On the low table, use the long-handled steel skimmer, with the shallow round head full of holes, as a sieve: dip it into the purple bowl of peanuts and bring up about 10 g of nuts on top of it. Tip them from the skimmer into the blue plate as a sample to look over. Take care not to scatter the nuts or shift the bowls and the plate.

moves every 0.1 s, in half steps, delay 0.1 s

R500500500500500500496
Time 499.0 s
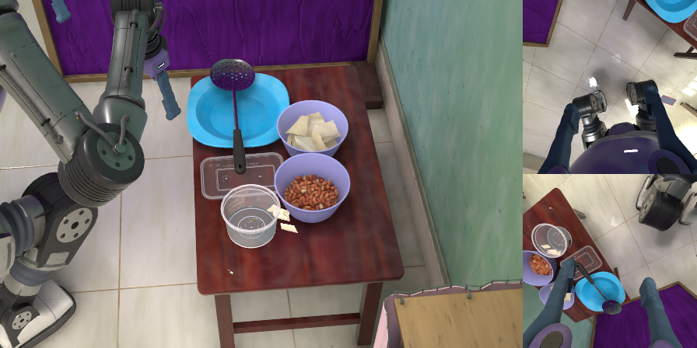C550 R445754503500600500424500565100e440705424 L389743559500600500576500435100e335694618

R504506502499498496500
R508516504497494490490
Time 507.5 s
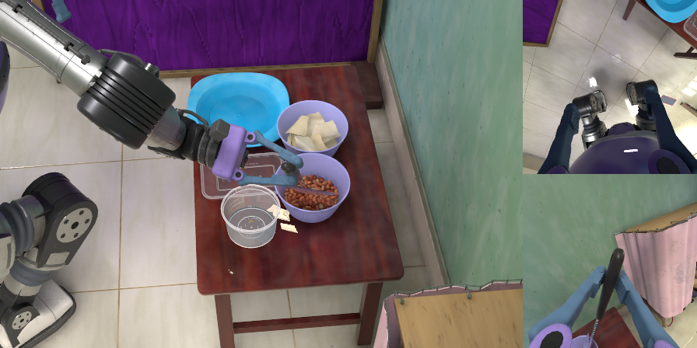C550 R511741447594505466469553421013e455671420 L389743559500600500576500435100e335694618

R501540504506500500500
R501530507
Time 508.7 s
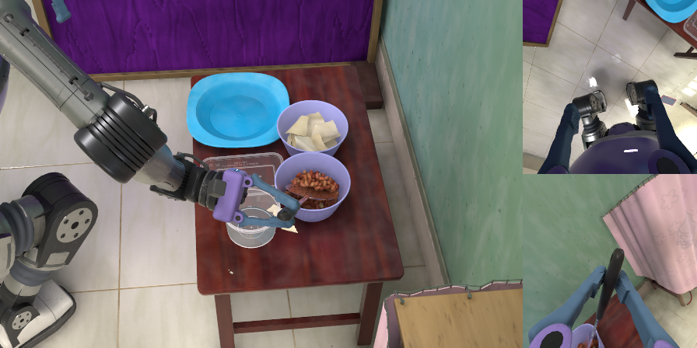C550 R509764442594507468474575439013e450690422 L389743559500600500576500435100e335694618

R490552469529500494500
R492552475530500493500
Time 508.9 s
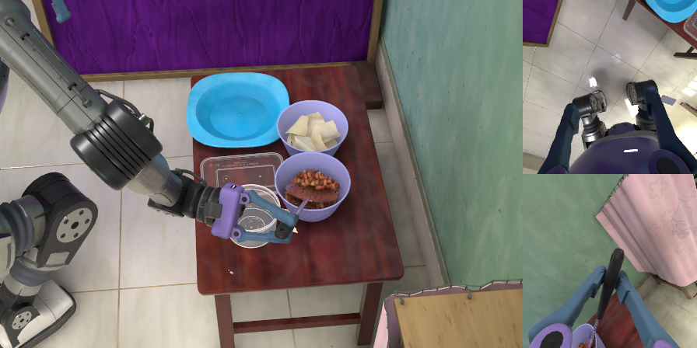C550 R508770439595507469476582447013e448693422 L389743559500600500576500435100e335694618

R496550480530500493500
R496550485530500493500
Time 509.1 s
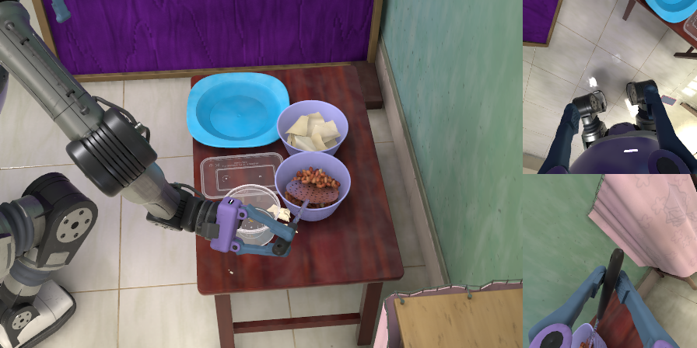C550 R507774437595508470478586455013e445697422 L389743559500600500576500435100e335694618

R497546490530500493500e485534513
R496546493530500493500
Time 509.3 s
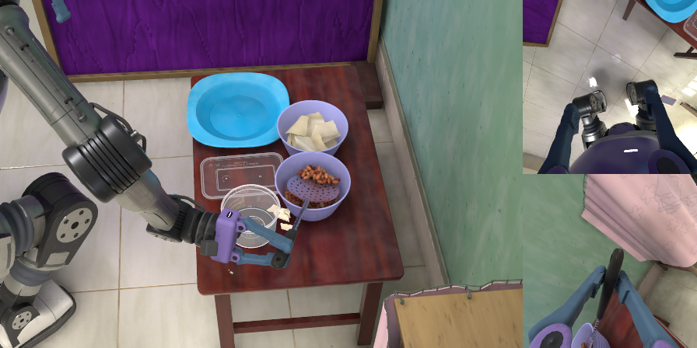C550 R507781435595508471482593468013e443701423 L389743559500600500576500435100e335694618

R498546491530500493500
R495544488530500493500
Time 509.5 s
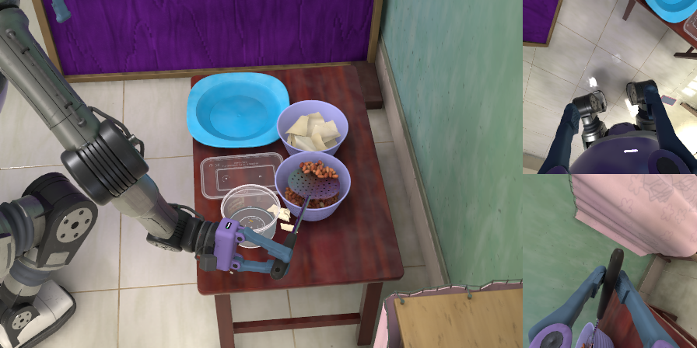C550 R507786434596509472485597479013e441705425 L389743559500600500576500435100e335694618

R496536485528500492500
R494522484523500493500
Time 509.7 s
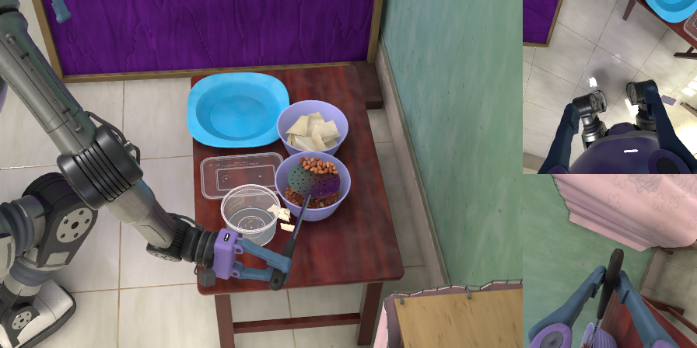C550 R506791432596509473488599490013e439709426 L389743559500600500576500435100e335694618

R496508485519500497500
R497494490512500498500
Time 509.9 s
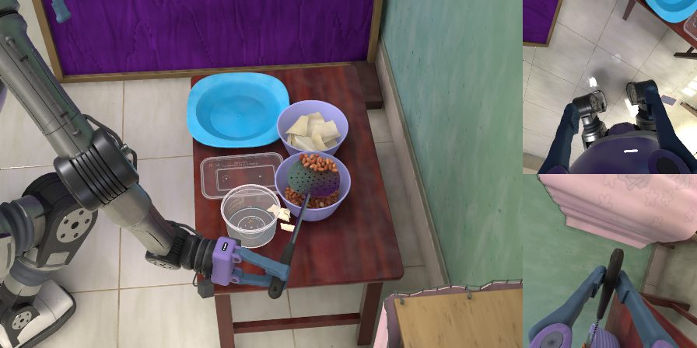C550 R506793431596508474490599496013e437712427 L389743559500600500576500435100e335694618

R498488494506500498500
R500490497
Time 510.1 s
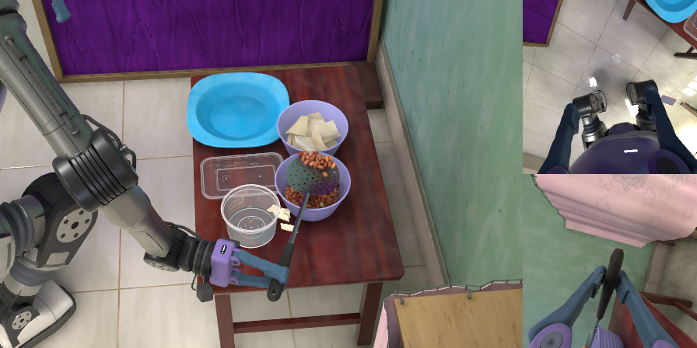C550 R506793430596509474491600501013e437711426 L389743559500600500576500435100e335694618

hold
R500500500503502500500
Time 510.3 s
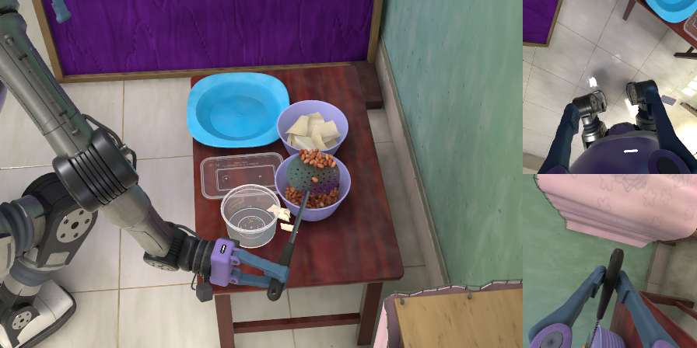C550 R505791429596509474491600501013e437710425 L389743559500600500576500435100e335694618

hold
hold
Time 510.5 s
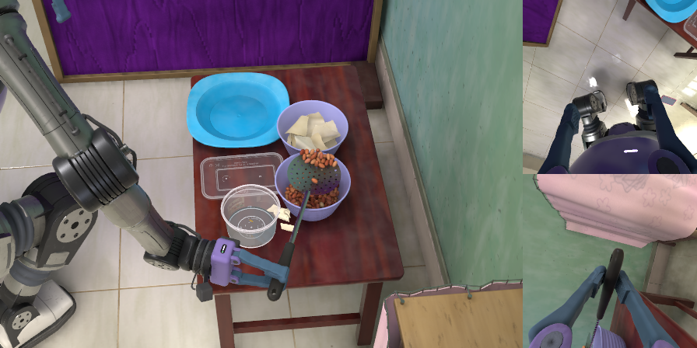C550 R506791429596509474491600502013e437710425 L389743559500600500576500435100e335694618

hold
hold
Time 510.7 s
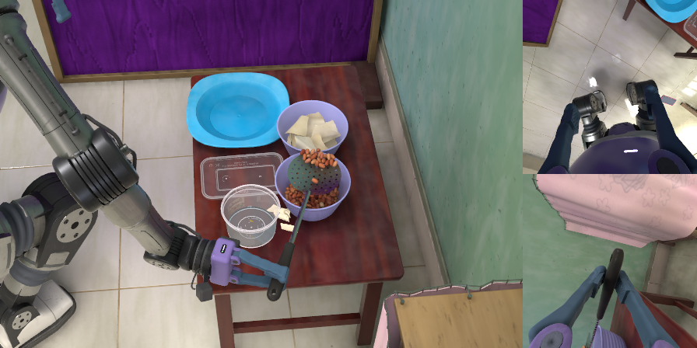C550 R505791429596509474491600502013e437710425 L389743559500600500576500435100e335694618

hold
R500488500494498500500
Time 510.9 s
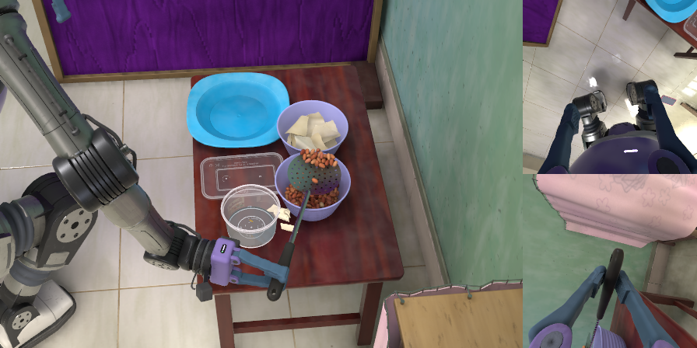C550 R505791429596509474491600502013e437710425 L389743559500600500576500435100e335694618

R500474500486498499500
R503466500480498501500
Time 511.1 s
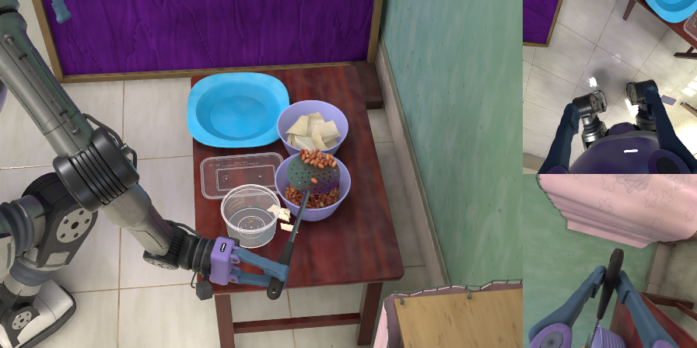C550 R505790429596508474491600498013e438709425 L389743559500600500576500435100e335694618

R504464502479498502500
R504464505479498502500
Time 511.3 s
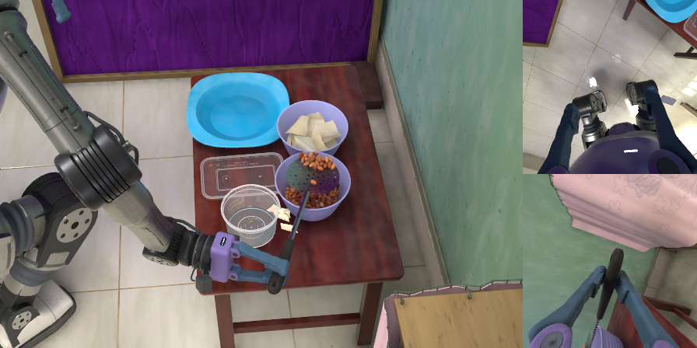C550 R506786430596507474490599490013e439706424 L389743559500600500576500435100e335694618

R501466504479498502500
R501472504483500501500
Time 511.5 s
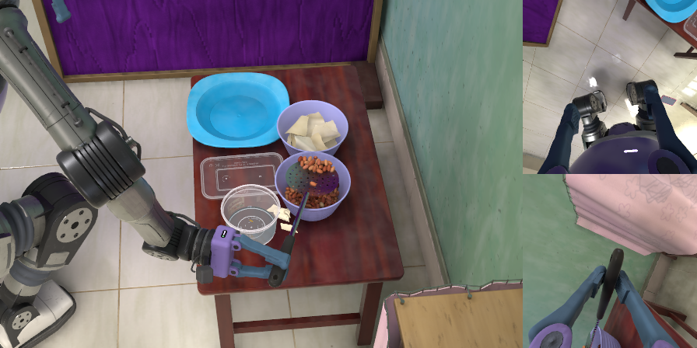C550 R506782430596506474489598481013e441703422 L389743559500600500576500435100e335694618

R503480503488500502500
hold
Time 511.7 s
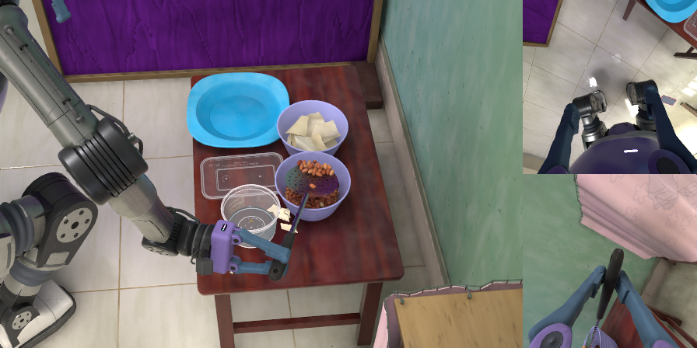C550 R506779431596506474488596475013e442701421 L389743559500600500576500435100e335694618

R500498500
hold
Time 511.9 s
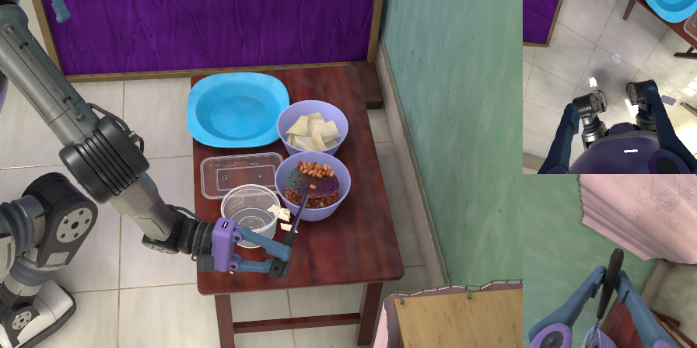C550 R506779431596506474487596474013e443700421 L389743559500600500576500435100e335694618

hold
hold
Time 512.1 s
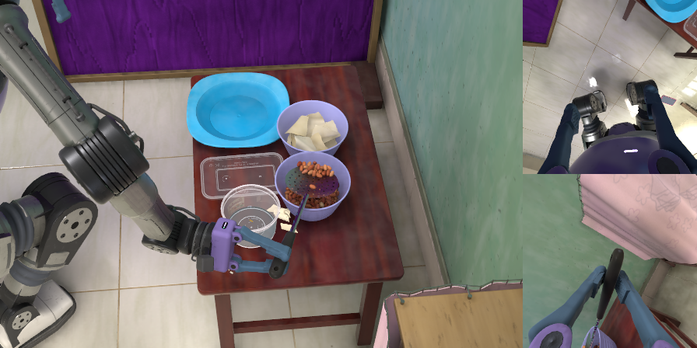C550 R506779431596506474487596474013e443700421 L389743559500600500576500435100e335694618

R499510498506500498500
R499522496515500496500
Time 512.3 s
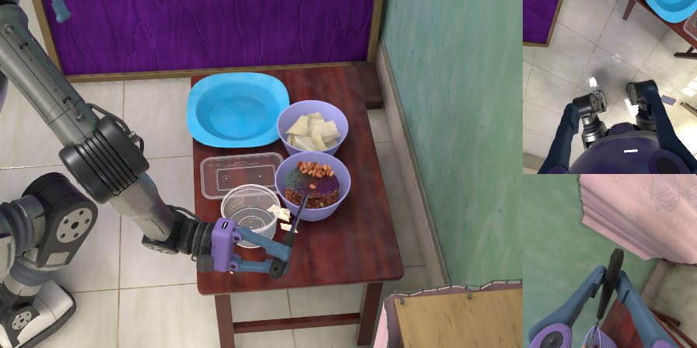C550 R506779431596506474487596474013e443700421 L389743559500600500576500435100e335694618

R497532497522500495500
R499534498525500495500
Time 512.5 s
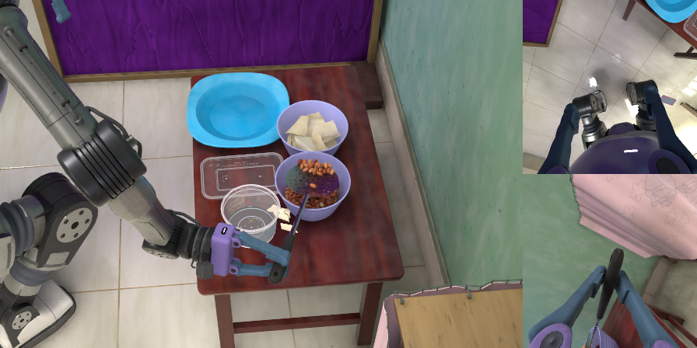C550 R506782430596505474489598481013e441702422 L389743559500600500576500435100e335694618

R498532504523500493500
R498526510522498495500
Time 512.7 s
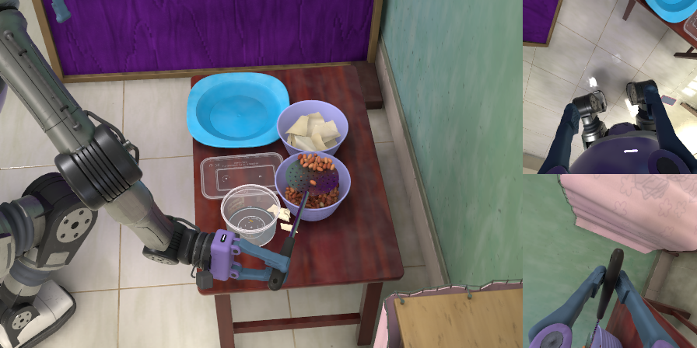C550 R506785430597506475491599488013e439706423 L389743559500600500576500435100e335694618

R494516521517496496500
R490506532513494497500
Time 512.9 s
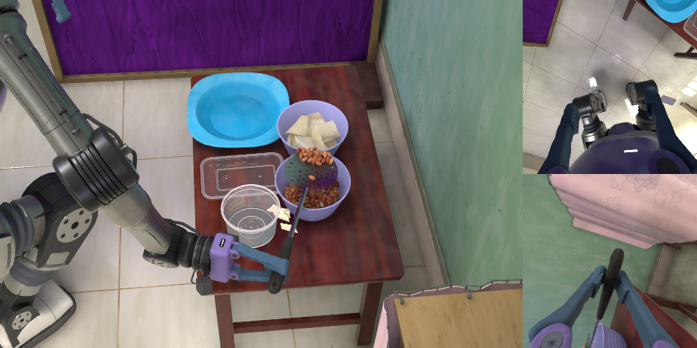C550 R506788431597505476493600496013e438709425 L389743559500600500576500435100e335694618

R485498547509490498500
R481492558504488499500e510496505
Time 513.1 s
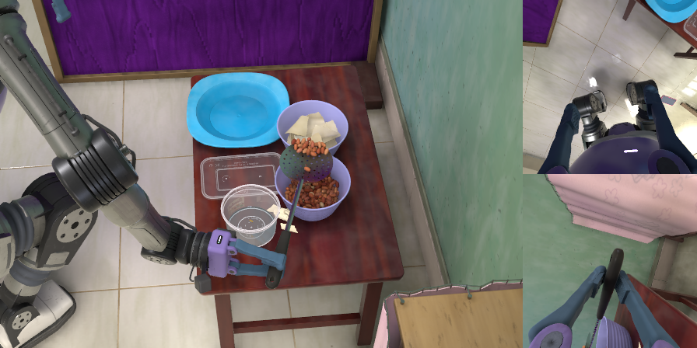C550 R504789436598505479495600501013e437710425 L389743559500600500576500435100e335694618

R479488559502488499500
R481488561500486500500
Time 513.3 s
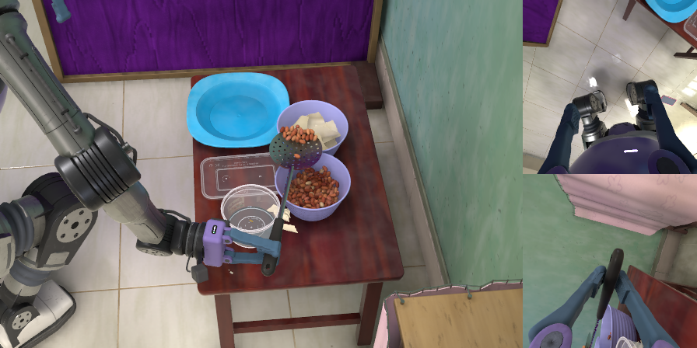C550 R502788443599506484495600502013e438710426 L389743559500600500576500435100e335694618

R481490561500486500500
R481492564500488500500
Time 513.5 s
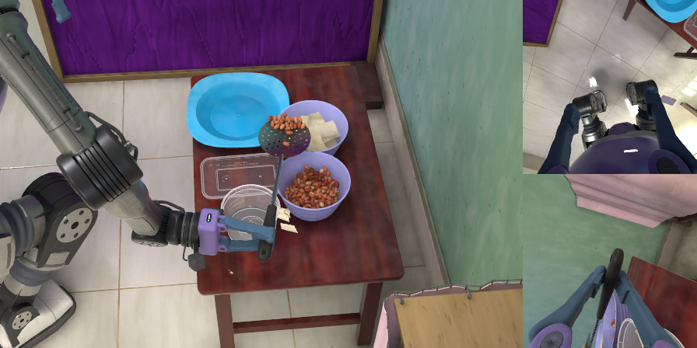C550 R500787448599506488494600501013e439709426 L389743559500600500576500435100e335694618

R480496566499486498500
R480498566499486498500
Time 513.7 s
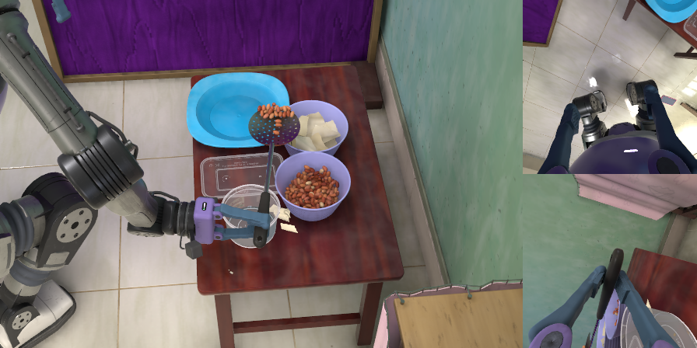C550 R498786456600506494494600500013e439710427 L389743559500600500576500435100e335694618

R479500565497486500500
R479502565497488500500
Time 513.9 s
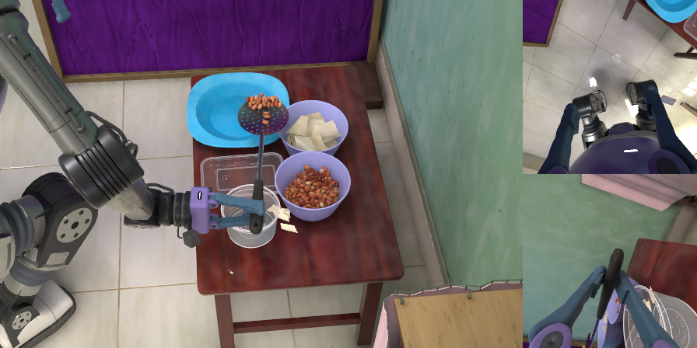C550 R495786464600505499495600499013e439711428 L389743559500600500576500435100e335694618

R482502565497488500500
R484504561494488500500
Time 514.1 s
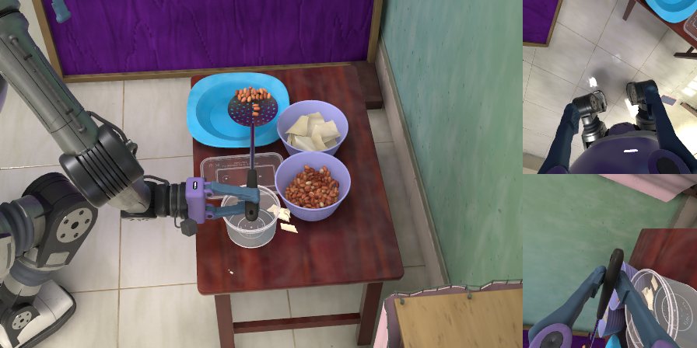C550 R493786471600505503495600497013e438713430 L389743559500600500576500435100e335694618

R487504550490490501500
R490506537486494499500
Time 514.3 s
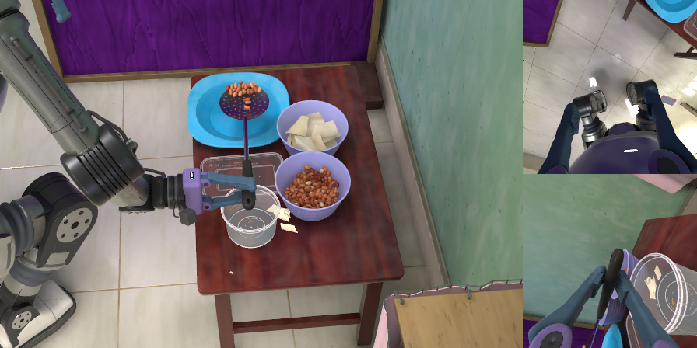C550 R491787478600505507495600493013e438715432 L389743559500600500576500435100e335694618

R495504528483496499500
R497500524480498498500
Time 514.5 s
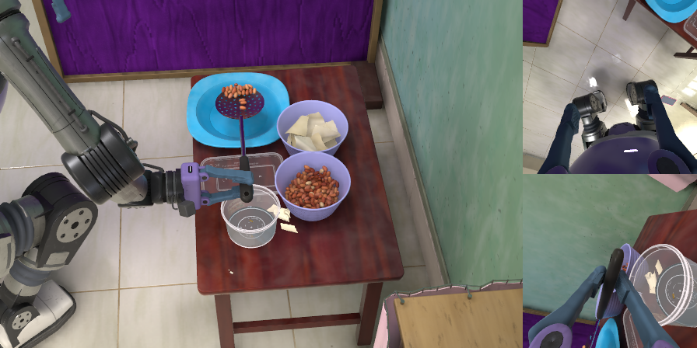C550 R490787481599506509496599486013e438716433 L389743559500600500576500435100e335694618

R497492521477500498500
R497484521475500498500
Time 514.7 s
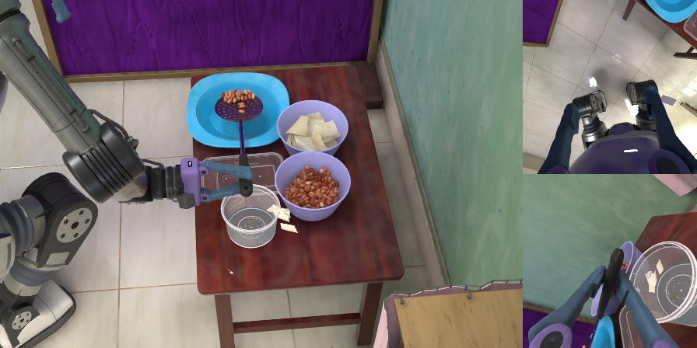C550 R490787484599506509496597478013e438717435 L389743559500600500576500435100e335694618

R499472524475500498500
R499462524475500498500e521484503
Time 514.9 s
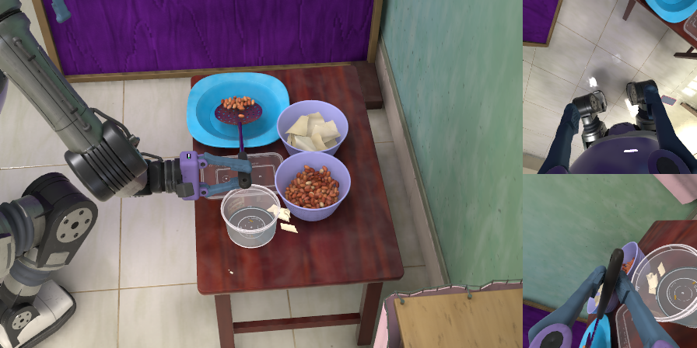C550 R490786486599506508497595470013e439717435 L389743559500600500576500435100e335694618

R499454527476500497500
R498448528476500497500
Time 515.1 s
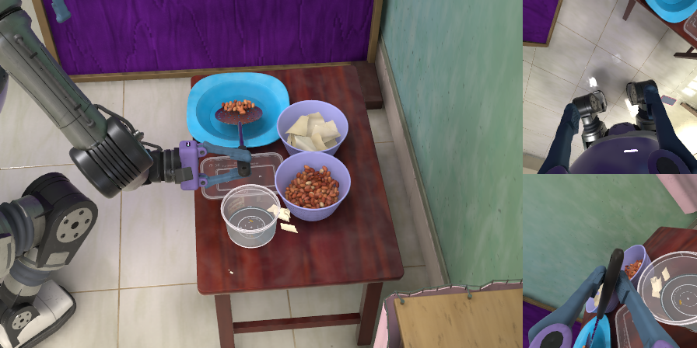C550 R490782488600506508497592460013e441715436 L389743559500600500576500435100e335694618

R497444531475500498500
R499440533473500496500
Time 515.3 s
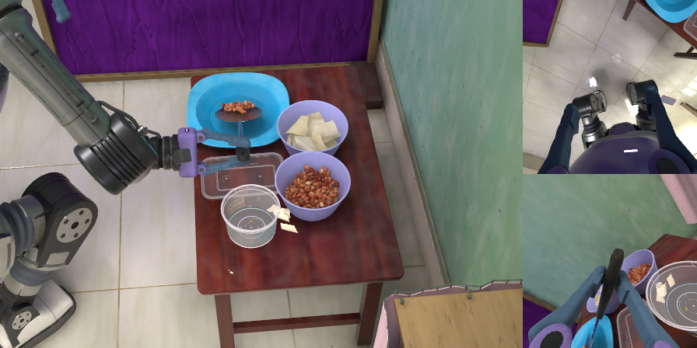C550 R489775492600506507498586449013e443713435 L389743559500600500576500435100e335694618

R498442535473500496500
R498444535473500496500
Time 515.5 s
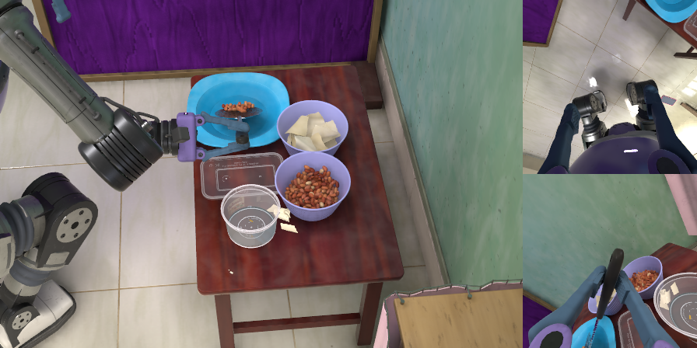C550 R489770495600506506499581442013e445710435 L389743559500600500576500435100e335694618

R498444538475500498500
R497446539476500497500
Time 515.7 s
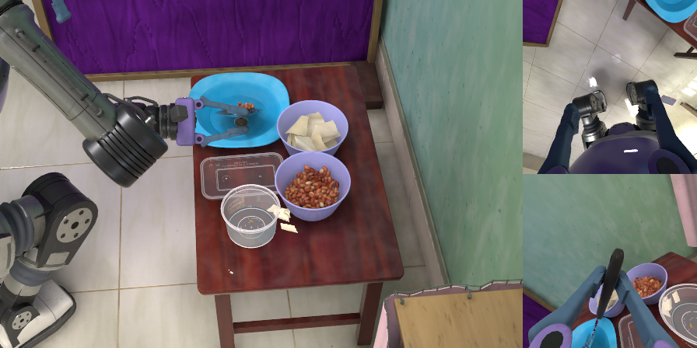C550 R489762500600506505499573431013e447709436 L389743559500600500576500435100e335694618

R497452537476498497500
R497458534479498497500
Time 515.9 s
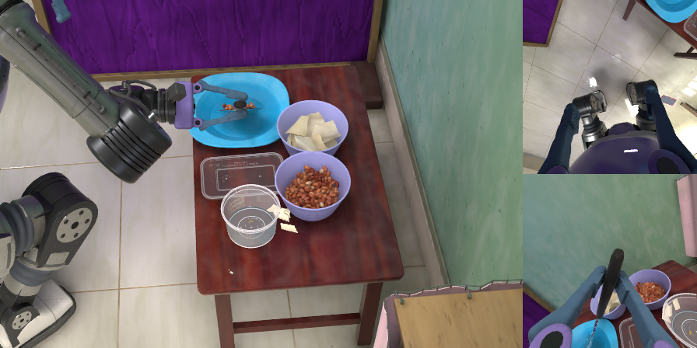C550 R489757503600506505500567426013e448708437 L389743559500600500576500435100e335694618

R499468527485500497500
R500480518490500498500
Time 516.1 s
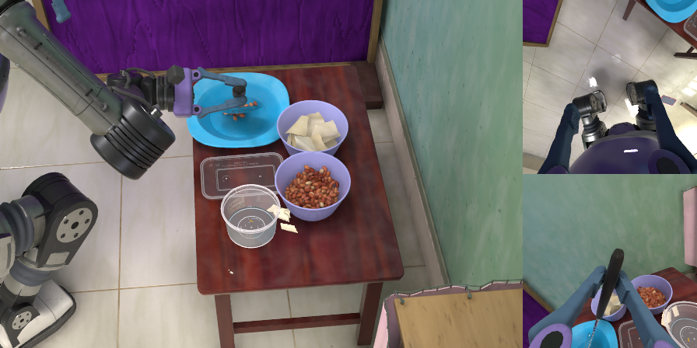C550 R488752508600505505501559419013e449707438 L389743559500600500576500435100e335694618

R499492508
hold
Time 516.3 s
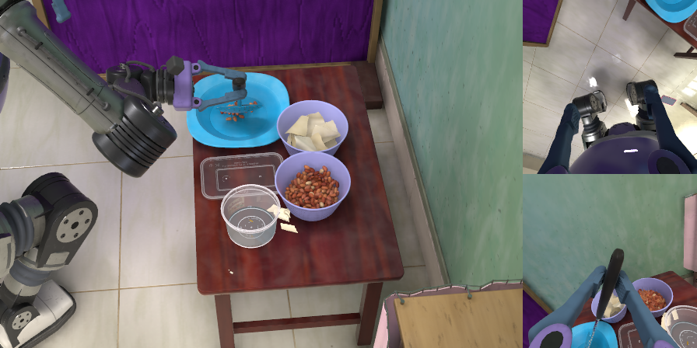C550 R488750509600505505501557418013e450708439 L389743559500600500576500435100e335694618

hold
hold
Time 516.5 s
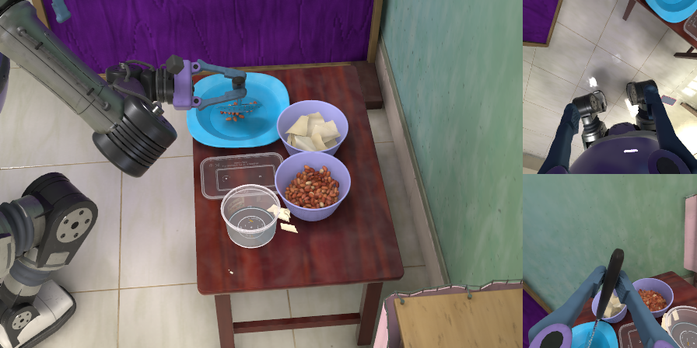C550 R488750510600505505501557418013e450708439 L389743559500600500576500435100e335694618

hold
hold
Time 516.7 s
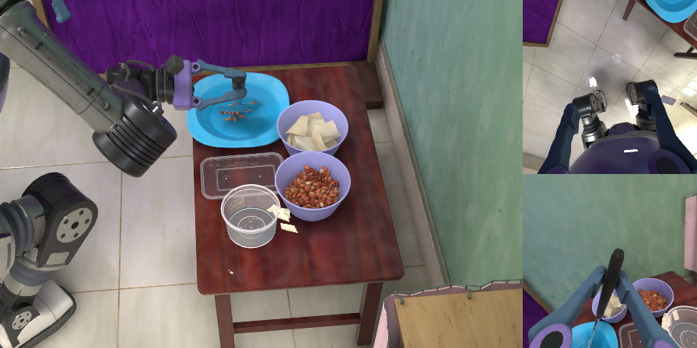C550 R488750510600505505501557418013e450708439 L389743559500600500576500435100e335694618

R501504492508500501500
R501508483520500502500
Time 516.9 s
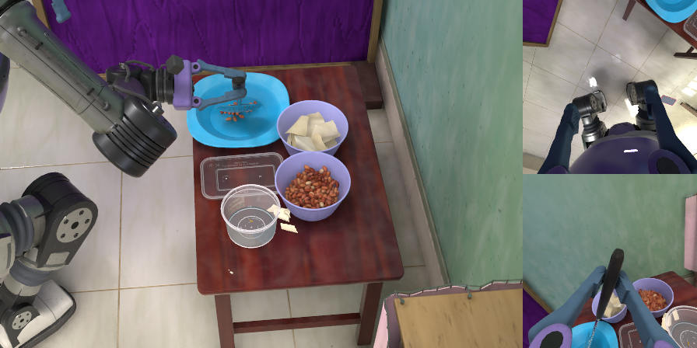C550 R488750510600505505501557418013e450708439 L389743559500600500576500435100e335694618

R502514477528502502500e499492490
R502524477532502504500
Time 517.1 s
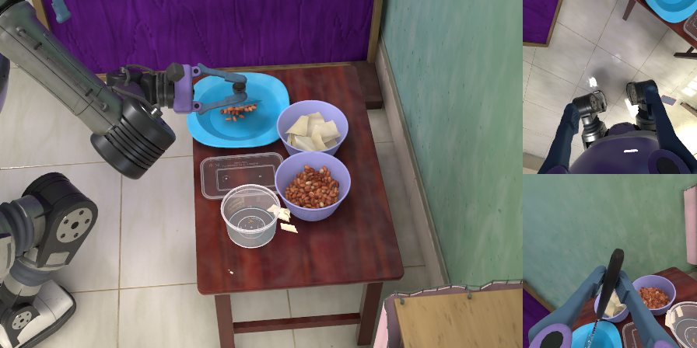C550 R488751507600505505501565424013e450707438 L389743559500600500576500435100e335694618

R501534483534502506500
R499546490532502507500
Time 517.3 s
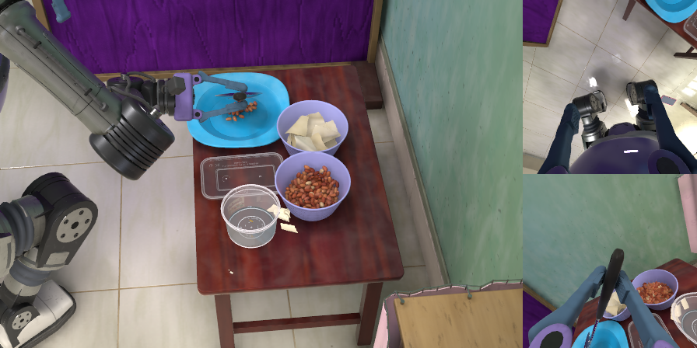C550 R489754505600506505500572430013e449707437 L389743559500600500576500435100e335694618

R499558498533502508500
R497566505535502510500
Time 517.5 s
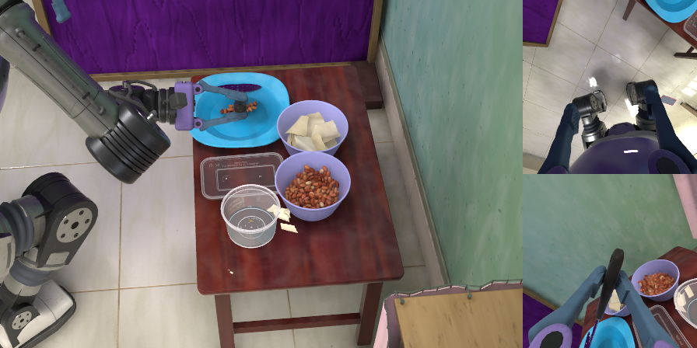C550 R489760504600508505497582442013e448709437 L389743559500600500576500435100e335694618

R496570511533504511500
R496572514533504511500
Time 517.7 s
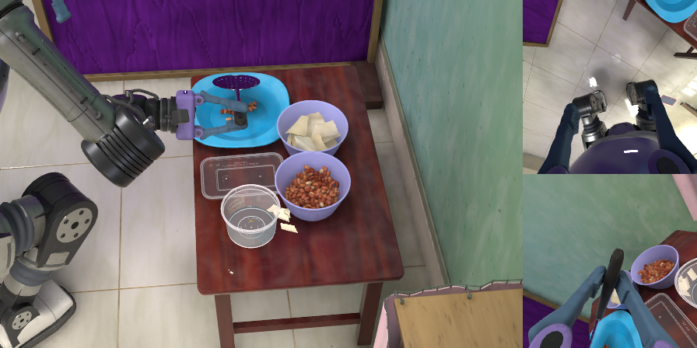C550 R488768505599510506493589454013e445712439 L389743559500600500576500435100e335694618

R493576519533502511500
R491580523533502511500
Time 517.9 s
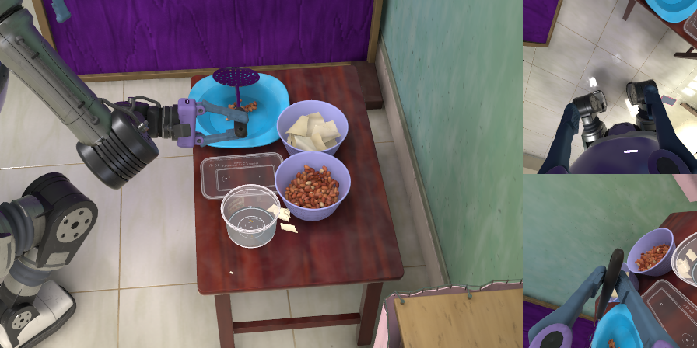C550 R488774506599513505490592463013e442717441 L389743559500600500576500435100e335694618

R492584528532502510500
R495586528529500507500e470542551
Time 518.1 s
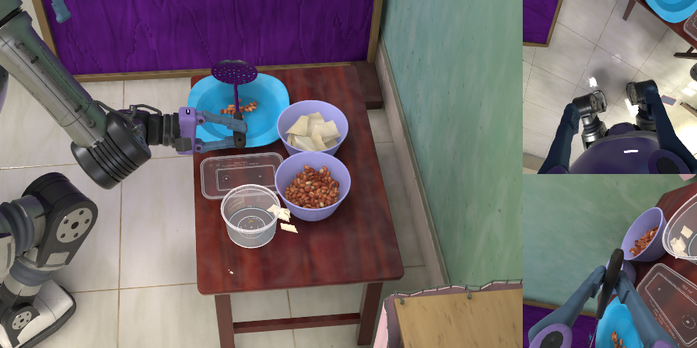C550 R487785510598516507486596478013e438722445 L389743559500600500576500435100e335694618

R495584528525500505500e469538560
R496578527522500505500e465536561
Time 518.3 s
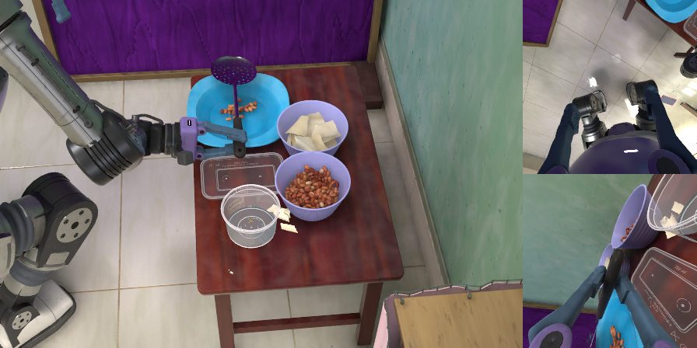C550 R487795513598517508484598488013e435727451 L389743559500600500576500435100e335694618

R497562521517500504500e469528553
R498544513510500502500e478518539
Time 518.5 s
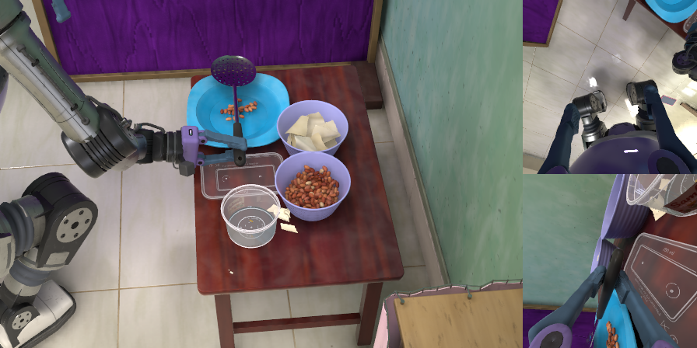C550 R486802515598517509484598494013e431731458 L389743559500600500576500435100e335694618

R498526507
R500512503503500500500
